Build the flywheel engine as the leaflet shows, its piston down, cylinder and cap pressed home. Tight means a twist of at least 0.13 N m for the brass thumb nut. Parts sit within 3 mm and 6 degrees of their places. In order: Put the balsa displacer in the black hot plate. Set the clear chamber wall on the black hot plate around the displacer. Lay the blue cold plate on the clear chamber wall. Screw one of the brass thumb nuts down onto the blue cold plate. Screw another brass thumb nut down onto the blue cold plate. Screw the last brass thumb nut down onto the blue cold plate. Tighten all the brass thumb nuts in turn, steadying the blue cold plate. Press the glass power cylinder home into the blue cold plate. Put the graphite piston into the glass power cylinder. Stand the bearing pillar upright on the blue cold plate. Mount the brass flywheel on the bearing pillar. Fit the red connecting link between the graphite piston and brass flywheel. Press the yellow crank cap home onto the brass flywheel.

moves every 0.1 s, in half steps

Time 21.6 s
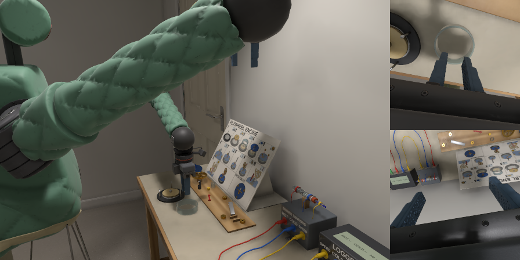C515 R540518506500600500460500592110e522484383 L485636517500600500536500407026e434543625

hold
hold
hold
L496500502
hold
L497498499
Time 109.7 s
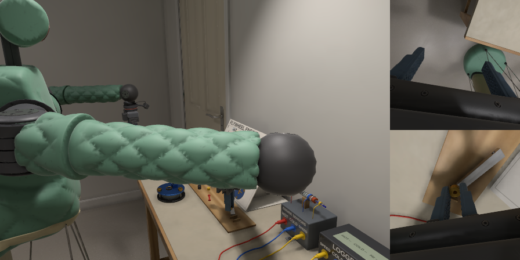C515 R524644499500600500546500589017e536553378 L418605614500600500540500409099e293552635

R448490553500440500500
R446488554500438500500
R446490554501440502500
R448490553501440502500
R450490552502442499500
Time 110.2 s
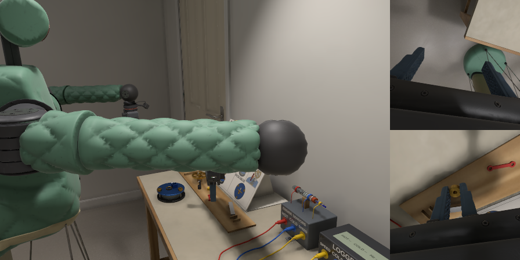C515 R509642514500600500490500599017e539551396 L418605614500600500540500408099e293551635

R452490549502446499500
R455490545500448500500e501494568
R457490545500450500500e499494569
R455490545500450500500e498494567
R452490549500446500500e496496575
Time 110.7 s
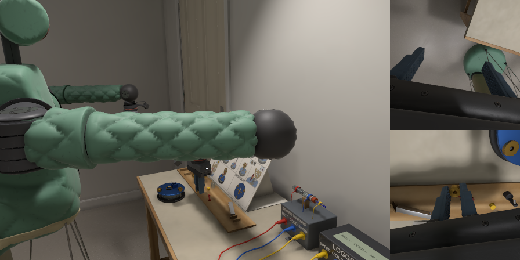C515 R497641527500600500444500583017e538549413 L418605614500600500540500408099e293551635

R450488552500442500500
R448488553500440500500
R448488553502440499500
R448490553502440499500
R448490553500440500500
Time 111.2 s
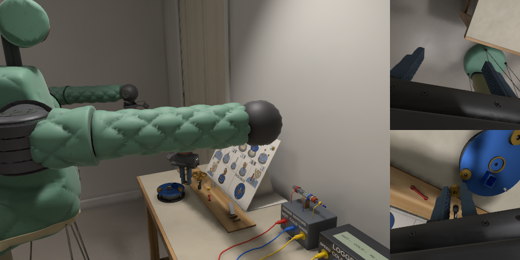C515 R483638542501600500408500540017e536547433 L418605614500600500540500408099e293552635

R448490553500438500500
R450490552500440500500
R451492552501442502500
R451498547501446502500e477502568
R466514531502464499500
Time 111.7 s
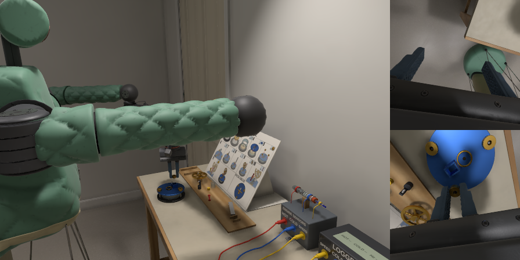C515 R469637557500600500401500485017e530547452 L418605614500600500540500408099e293552635

R483526515502482499500
R495522503
R499506498500498500500
hold
hold
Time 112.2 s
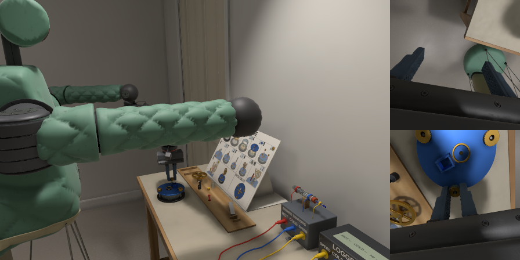C515 R467641559500600500403500477017e529549455 L418605614500600500540500408099e293551635

R497502499
R499508498
R499510498497500499500
R499510498
R499506498500500500500
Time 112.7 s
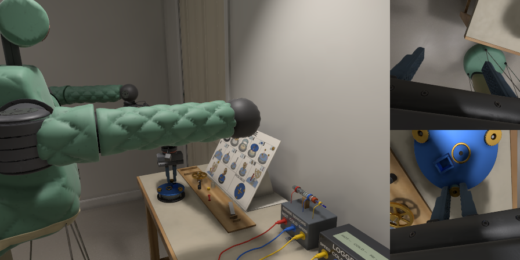C515 R467644559500600499403500477017e528550456 L418605614500600500540500409099e293551635

hold
hold
R500498496500520500500
R500498496500544500500
R500498496500572500500
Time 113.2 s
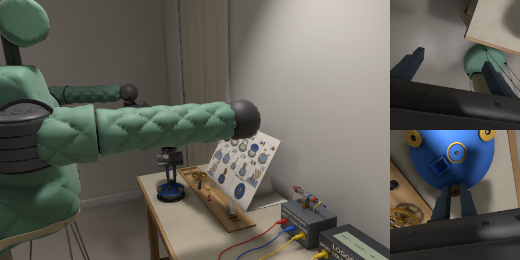C515 R467644559500600499400500492017e528551456 L418605614500600500540500409099e293551635

R500498496500594500500
R500498496500608500500
R501498497500606500500
R500498496500608500500
R500498496500608500500
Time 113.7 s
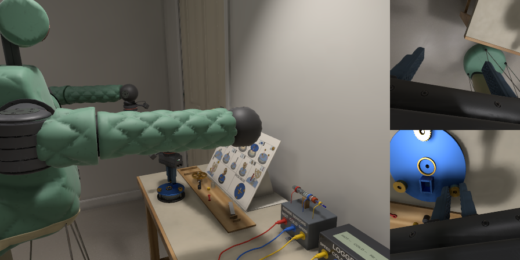C515 R467644559499600500436500577017e529556454 L418605614500600500540500408099e293551636

R498500496500608500500
R498500496500606500500
R498500496500608500500
R498500496500608500500
R498498496500608500500e496522502
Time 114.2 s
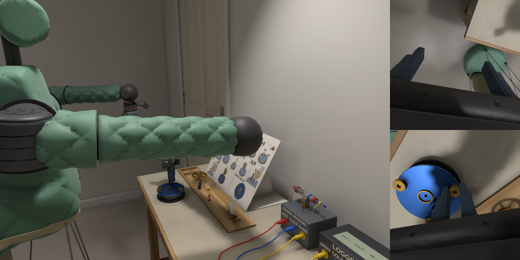C515 R468644559499600500532500595017e529562451 L418605614500600500540500408099e293551635

R498498496500606500500
R498500496500606500500
R498500496500608500500
R498498496500608500500
R498498496500610500500
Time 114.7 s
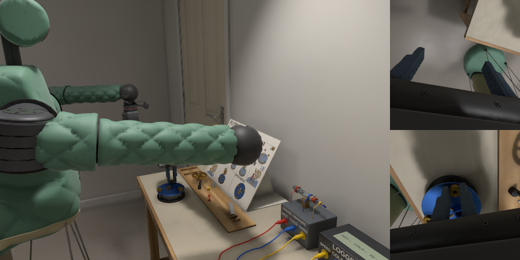C515 R468644559500600501597500523017e529569450 L418605614500600500540500409099e293551635

R498498496500608500500
R498500496500608500500
R496498497500610500500
R496498497500612500500
R497498499500612500500
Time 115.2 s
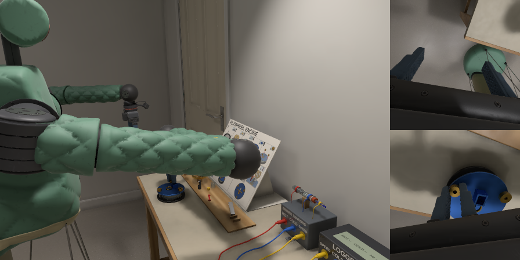C515 R467644559501600500570500428017e527578448 L418605614500600500540500408099e293551635

R497500499500612500500
R497500499502614499500
R497500499502610499500
R497500499501612502500e485544501
R497498499501604502500
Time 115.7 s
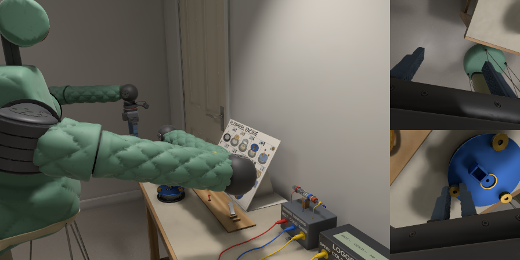C515 R467644559501600499472500404017e524589447 L418605614500600500540500409099e293551635

R497498499501568502500
hold
hold
hold
R499498498500480500510
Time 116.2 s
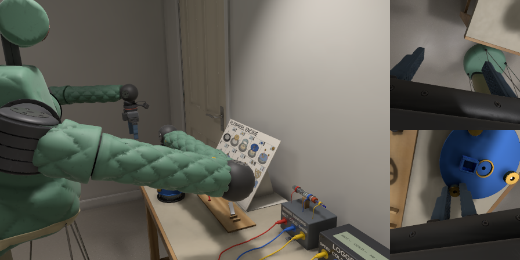C515 R467644559501600499445500417017e523593446 L418605614500600500540500408099e293551635

R499498498502456499509
R497498499503426501500
R499498498500400500500
R498498496500390500500
R498496496500388500500
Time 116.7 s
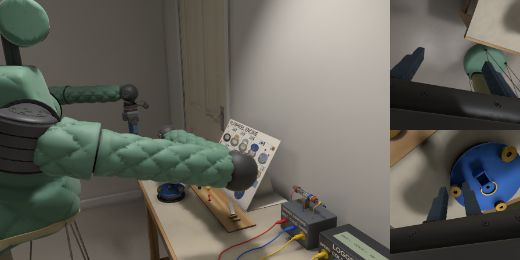C515 R467645559501600500514500401026e525585447 L418605614500600500540500409099e293551635

R498496496500386500500
R499496498500386500500
R499496498500386500500
R499496498500386500500
R499496498500388500500
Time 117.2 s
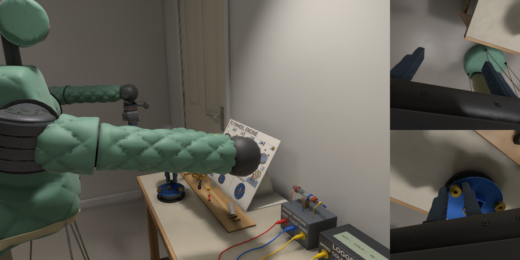C515 R467644559501600501594500465026e528574449 L418605614500600500540500408099e293551635

R498498496500392500500
R499496498500392500500
R499496498500394500500e501468515
R499496498500392500500
R498496496500392500500
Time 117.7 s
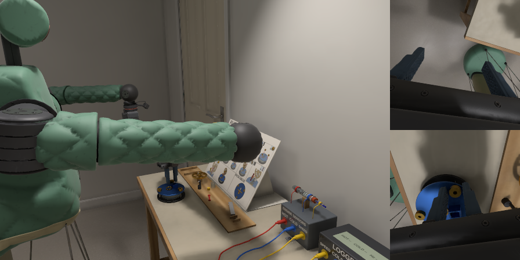C515 R467644559500600501579500561026e529565451 L418605614500600500540500408099e293551635

R498496496500392500500
R499496498500392500500
R499498498500392500500
R501498497500394500500
R500496496499394498500
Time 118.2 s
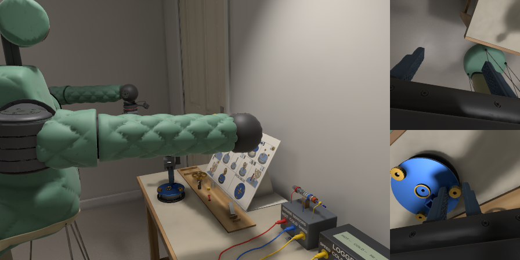C515 R467644559500600500488500599026e529559453 L418605614500600500540500409099e293551635

R498496496499394498500
R499496498500390500500
R499496498500394500500
R498496496500394500500
R498498496500392500500
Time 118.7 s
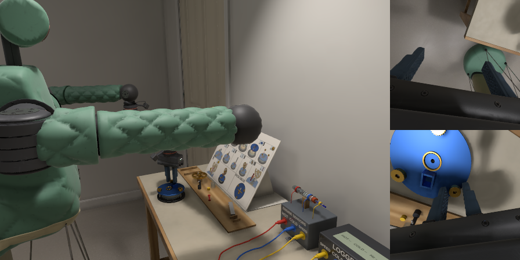C515 R467644559500600500410500543026e529554454 L418605614500600500540500409099e293551635

R499498498500392500500e494484516
R499496498500398500500
R499496498500438500500
hold
hold
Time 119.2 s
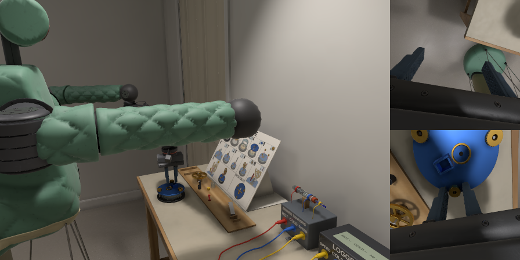C515 R467644559500600500403500477026e529550455 L418605614500600500540500409099e293551635

R499496498502500499500
hold
R498498496500500500500
R498498496500504500474
R499496498500520500500
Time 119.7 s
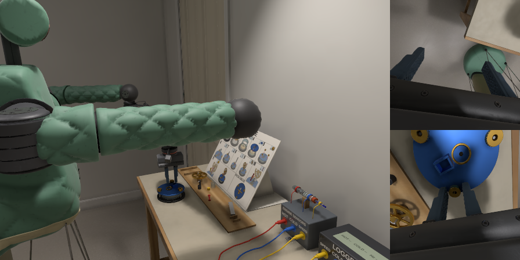C515 R467644559500600500403500478026e529550455 L418605614500600500540500408099e293551635

R499496498500542500500
R499498498500570500500
R499498498500594500500
R499498498500604500500
R499498498500608500500
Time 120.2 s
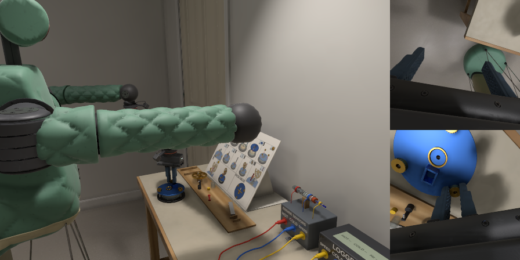C515 R467644559500600500411500546017e529554454 L418605614500600500540500409099e293551635

R499498498500606500500
R499498498500608500500e497520504
R499498498500610500500
R499498498500608500500
R498498496500606500500
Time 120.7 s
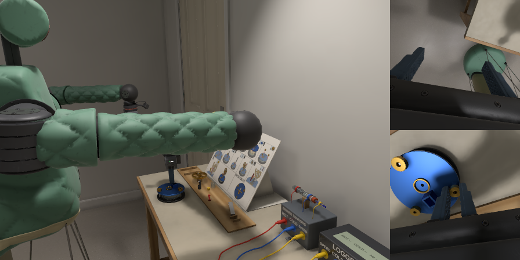C515 R467644559500600500492500600017e529559453 L418605614500600500540500408099e293551635

R498498496500606500500
R498498496500606500500
R498498496500610500500
R498498496500610500500
R498498496500608500500
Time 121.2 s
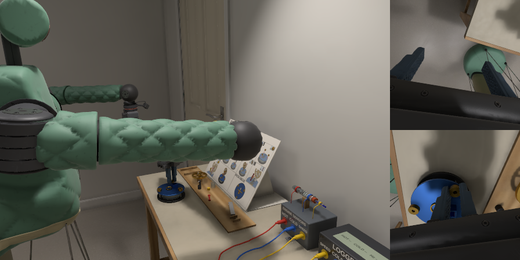C515 R467644559500600500580500560017e529566451 L418605614500600500540500408099e293551635

R498498496500612500500
R498498496500614500500
R496498497500614500500
R496498497500614500500
R496498497500614500500
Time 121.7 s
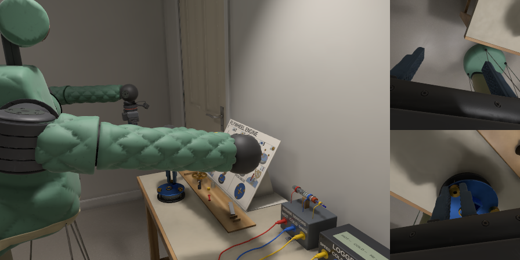C515 R468644559500600500592500460017e528575449 L418605614500600500540500408099e293551635

R496498497500612500500e490534502
R496498497500610500500
R499498498500612500500
R499498498500614500500
R497498499500614500500
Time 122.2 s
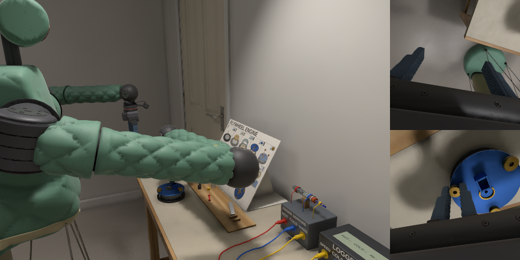C515 R468644559500600500509500400017e526584447 L418605614500600500540500409099e293551635

R497498499500612500500
R497498499500600500500
R497498499500556500500
hold
R497498499502502499500
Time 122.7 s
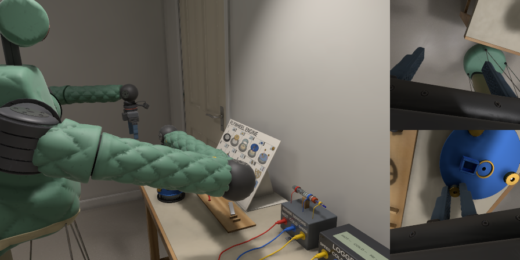C515 R468644559500600500445500416017e523592446 L418605614500600500540500408099e293551635

hold
hold
R497498499500480500510
R497498499500454500509
R497498499501424502500
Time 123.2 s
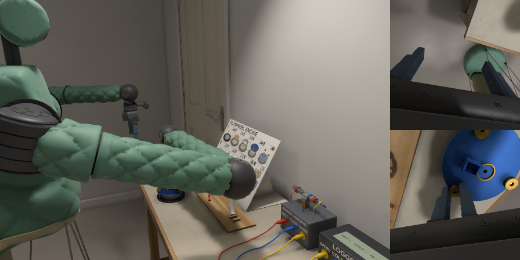C515 R468644559500600500458500409024e524591446 L418605614500600500540500409099e293551635

R498496496501398502500
R500496496502390499500e510454513
R499496498502390499500
R499496498500388500500
R498496496500386500500
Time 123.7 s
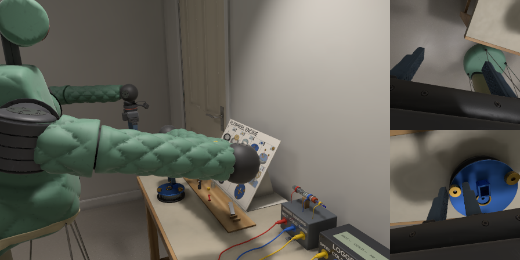C515 R467645559500600500555500416026e527579448 L418605614500600500540500409099e293551635

R499496498500388500500
R499498498500386500500
R499496498500390500500
R498496496500388500500
R499496498500386500500
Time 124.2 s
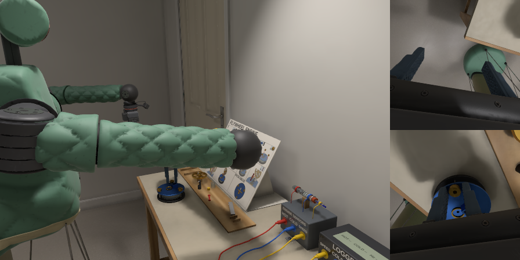C515 R467644559500600500600500506026e528570450 L418605614500600500540500408099e293551635

R498498496500386500500
R499496498500388500500
R499496498500390500500
R499496498500390500500
R499498498500392500500
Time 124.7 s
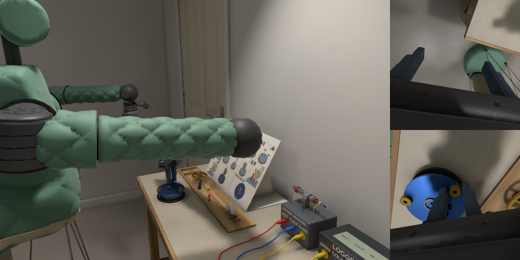C515 R467644559501600500545500589026e529562452 L418605614500600500540500408099e293551635

R498498496500392500500e498476514
R498496496500392500500
R499496498500392500500
R499496498500394500500
R499496498500392500500
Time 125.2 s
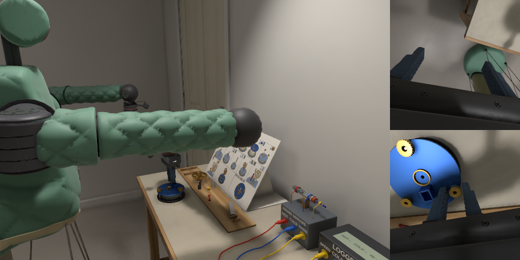C515 R467644559501600500447500585026e529556454 L418605614500600500540500409099e293551635

R498498496500392500500
R498498496500394500500
R499496498500394500500
R499496498500394500500
R497498499500406500500
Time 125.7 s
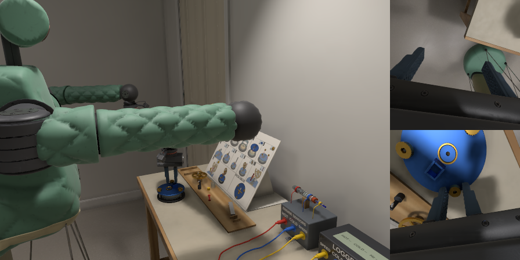C515 R467644559500600501400500501026e529551455 L418605614500600500540500408099e293551635

R497498499500446500500
R499496498500482500500
hold
hold
R498498496500522500474
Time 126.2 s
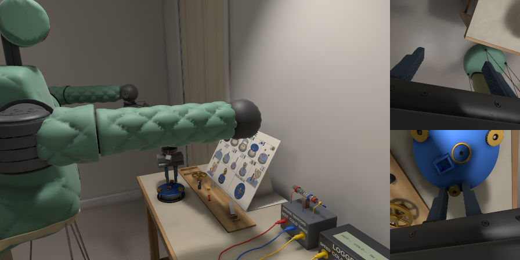C515 R467644559500600500403500476026e529550455 L418605614500600500540500409099e293551635

R498498496500546500500e498504505
R499498498500572500500
R499498498500594500500
R499498498500604500500
R499498498500608500500
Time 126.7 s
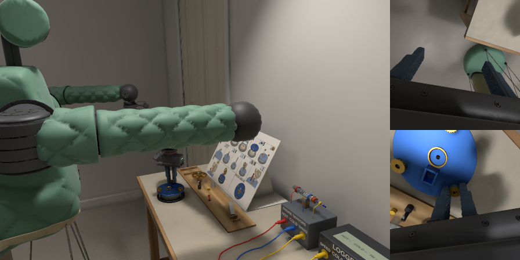C515 R467645559500600500411500546017e529552455 L418605614500600500540500409099e293552635

R499498498502608499500
R499498498502610499500
R498498496500608500500
R498498496500606500500
R498498496500606500500
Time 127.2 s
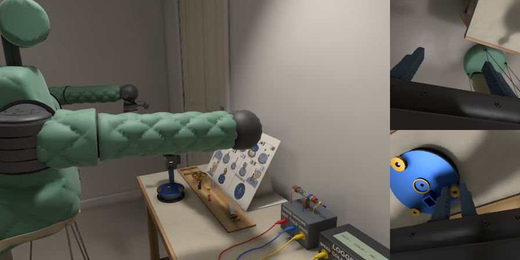C515 R467645559501600500492500600017e529558453 L418605614500600500540500409099e293552635

R499498498500606500500
R499498498500610500500
R499498498502612499500
R499498498502612499500
R499498498503612501500
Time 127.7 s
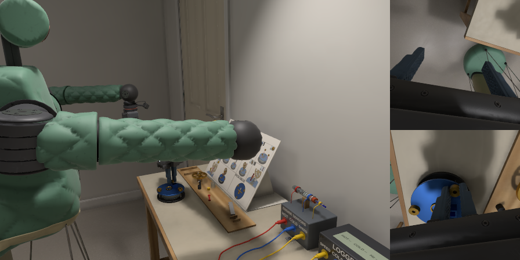C515 R467645559501600499581500558017e529565452 L418605614500600500540500409099e293552635

R499498498502612499500
R499498498500612500500
R496498497500614500500e493534499
R496498497500612500500
R496498497500612500500
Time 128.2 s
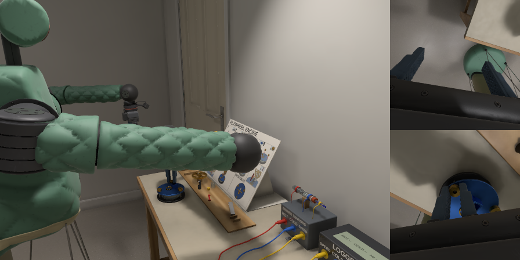C515 R467645559500600499591500458017e528574449 L418605614500600500540500408099e293551635

R497498499500614500500
R497498499500614500500
R497498499502612499500
R499498498502614499500e488538499
R498498496500614500500
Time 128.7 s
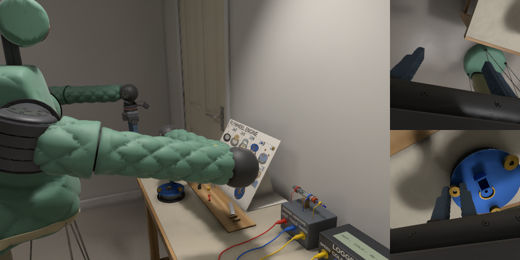C515 R467645559500600500508500400017e526584447 L418605614500600500540500408099e293551635

R498498496501614502500
R496498497501596502500
R496498497500554500500
hold
hold
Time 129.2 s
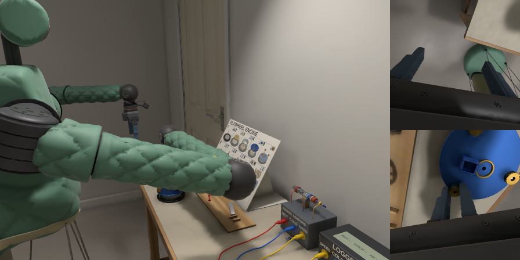C515 R467645559500600500445500417017e523592446 L418605614500600500540500408099e293551635

R498498496500480500510
R498498496500454500509
R498498496500424500500
R499496498500400500500
R499494498500390500500
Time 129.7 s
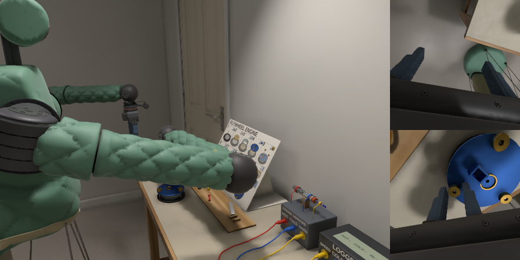C515 R467645559500600500494500400026e525586447 L418605614500600500540500409099e293551635

R499496498500388500500
R499496498500386500500
R498498496500388500500e507460514
R499496498501388502500
R499496498500390500500
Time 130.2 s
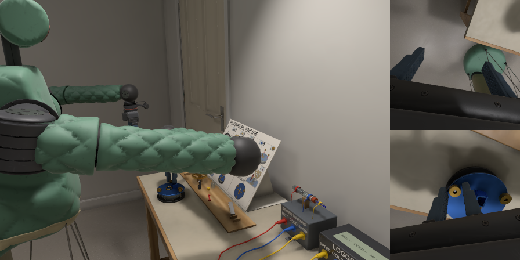C515 R467645559500600499585500447026e528575449 L418605614500600500540500408099e293552635

R498498496500388500500
R499496498500386500500
R499496498501388502500
R499496498500388500500
R499498498502388499500
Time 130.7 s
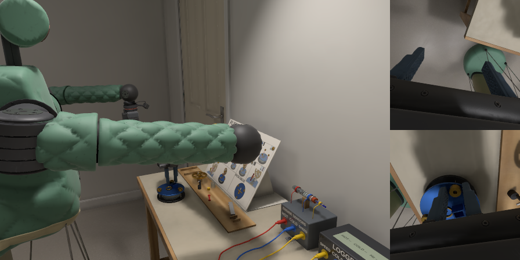C515 R467645559501600499588500548026e529566451 L418605614500600500540500408099e293552635

R498498496500392500500
R500496496500390500500
R499496498500392500500e498474514
R499496498500394500500
R499496498500394500500
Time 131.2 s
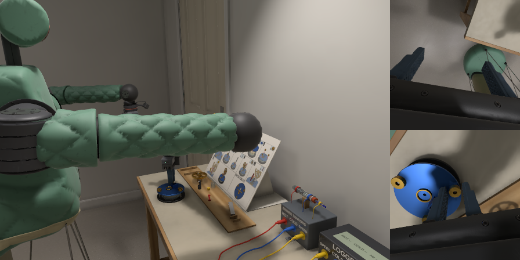C515 R467645559501600500505500600026e529559453 L418605614500600500540500408099e293551635

R498498496500392500500
R499496498500392500500
R499496498500392500500
R498498496500394500500
R498498496500394500500
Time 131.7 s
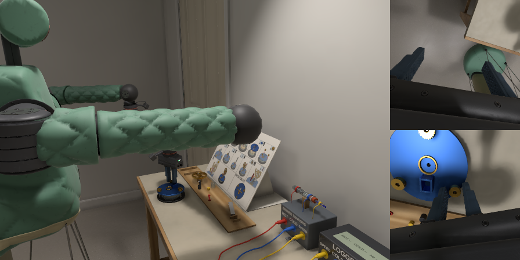C515 R467645559500600501418500557026e529554454 L418605614500600500540500408099e293551635

R499496498500394500500
R499496498500394500500
R499498498500408500500
R499498498500444500500
hold
